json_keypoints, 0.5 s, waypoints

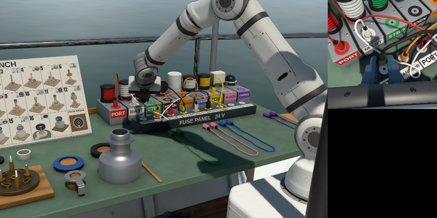R 727 164 977, 64 -29 -71, -43 -91 -1, 16. Camera -517 771 1429, 82 -46 -34, -48 -88 3
{"arm": {"points": [650.3, 198.8, 1063.0, 734.4, 180.5, 977.4, 718.9, 147.5, 977.0]}}

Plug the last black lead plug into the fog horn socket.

{"arm": {"points": [692.7, 129.5, 1123.9, 776.8, 101.2, 1042.5, 767.2, 83.3, 1041.3]}}
